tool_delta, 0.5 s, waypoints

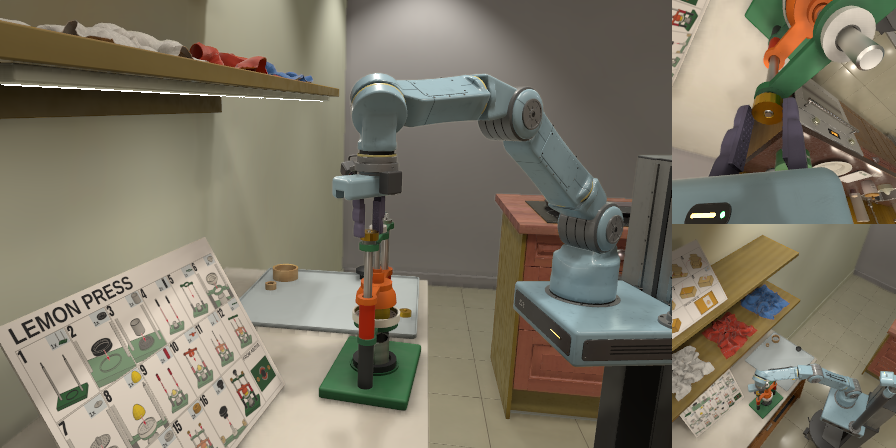R 67 194 851, 1 100 -1, 76 0 65, 30. Base. Camera 495, 0 22 98, 100 -1 0

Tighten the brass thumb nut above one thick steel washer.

R494499501500500554493 B500500500
